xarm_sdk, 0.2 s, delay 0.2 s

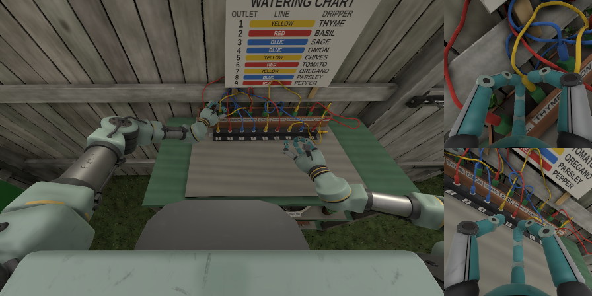R 481 -301 162, 97 10 -22, 10 -99 0, 17, tips 0 -34 147, 8 4 147, -6 4 146. L 748 17 138, 91 -40 -9, -41 -91 -6, 9, tips 0 26 136, 6 2 137, -5 1 136. Base. Head 0 53. Camera 101 -2 631, 60 0 -80, 0 -100 0
right.set_servo_cartesian([480.8, -300.8, 162.1, -180.0, -77.3, 5.8])
right.set_gripper_position(102)
right.move_thumb(0.0, -33.7, 146.7)
right.move_index(7.7, 3.5, 146.8)
right.move_middle(-6.4, 3.5, 146.2)
left.set_servo_cartesian([747.7, 17.1, 138.0, -147.2, -83.8, -56.7])
left.set_gripper_position(53)
left.move_thumb(0.0, 26.1, 135.7)
left.move_index(5.6, 1.7, 137.0)
left.move_middle(-5.1, 1.4, 136.4)
base.move(0.0, 0.0, 0.0)
head.move(-0.1, 52.8)

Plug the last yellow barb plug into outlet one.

right.set_servo_cartesian([480.9, -300.9, 161.8, -180.0, -77.3, 5.8])
right.set_gripper_position(94)
right.move_thumb(0.0, -34.3, 146.3)
right.move_index(6.5, 3.9, 146.9)
right.move_middle(-5.0, 3.3, 145.9)
left.set_servo_cartesian([748.2, 17.9, 139.1, -146.6, -83.9, -57.3])
left.set_gripper_position(0)
left.move_thumb(0.0, 21.6, 140.0)
left.move_index(4.5, -2.3, 144.4)
left.move_middle(-3.9, -1.8, 143.8)
head.move(0.0, 52.7)
